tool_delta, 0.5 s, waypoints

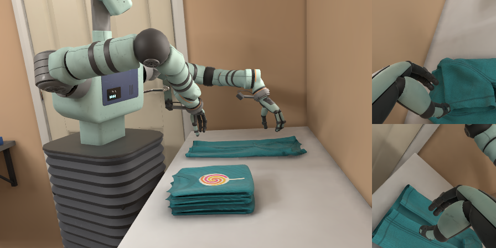R 23 297 1119, 2 100 8, 41 -8 91, 30, tips 12 18 104, 18 61 105, 3 60 105. L 297 307 1119, -1 100 6, -66 -6 75, 38, tips 13 -14 104, 18 -65 105, 3 -64 105. Base. Camera 391, -2 23 97, 100 9 0

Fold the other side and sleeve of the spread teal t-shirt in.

R477486511505499495501t500500500i500499500m500500500 L552477498506500559495t500498500i500503500m500502500 B500500500
